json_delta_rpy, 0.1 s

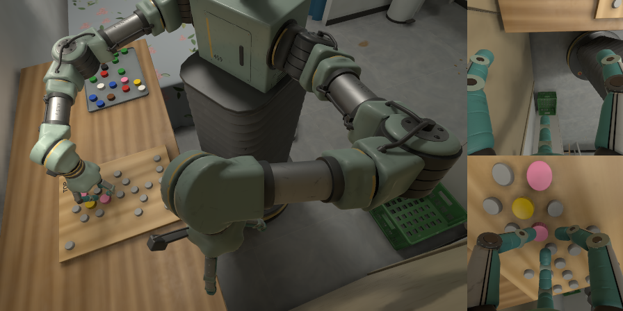R 605 -114 840, 0 0 -100, -100 -6 0, 30, tips 0 -23 144, 20 12 145, -20 12 144. L 496 331 1077, 0 0 -100, 0 -100 0, 142, tips 0 82 147, 71 -41 147, -71 -41 147. Base. Camera 557 441 1574, -37 -37 -85, -66 75 -4

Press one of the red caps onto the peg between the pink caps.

{"right": {"position": {"x": -15.7, "y": -17.0, "z": 2.7}, "rotation": {"roll": 0.2, "pitch": -0.1, "yaw": 1.0}, "grip": 0.26, "thumb": {"thumb_x": 0.0, "thumb_y": -1.6, "thumb_z": 0.6}, "index": {"index_x": 1.1, "index_y": 0.5, "index_z": 0.5}, "middle": {"middle_x": -1.2, "middle_y": 0.5, "middle_z": 0.5}}}
